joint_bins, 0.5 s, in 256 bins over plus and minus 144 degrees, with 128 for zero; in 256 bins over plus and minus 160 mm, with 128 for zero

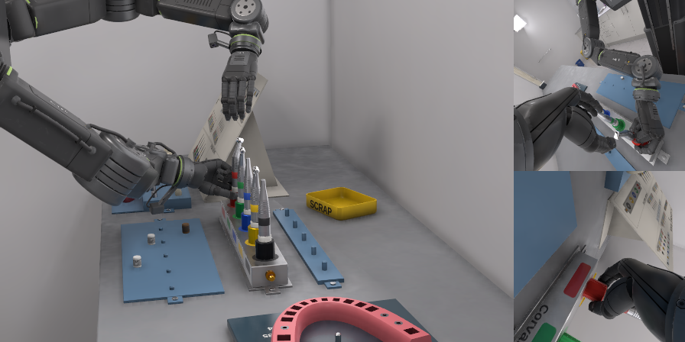R joints 49 -7 -92 71 -24 -65 16, 544 162 55, 84 -37 -40, 40 92 -1, 21, tips 9 23 104, 16 58 105, 5 55 105, -9 36 47, -18 36 43. L joints 103 38 -112 73 142 -76 -89, 540 165 225, 0 0 -100, 39 92 0, 47, tips 13 -10 105, 18 -69 105, 3 -69 105, -10 -69 103, -23 -71 92. Torso joints 809. Base. Camera 329 -1433 514, 15 96 -25, 99 -16 -3

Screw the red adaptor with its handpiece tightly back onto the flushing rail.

128 128 128 128 128 128 128 138 129 120 128 130 140 128 128 139 128 128 128 131 128 126 131 128 128 128 127 128 128 128 149 128 128 128 128 128 128 128 128 128 128 128 128 128 128 128 128 128 128 128
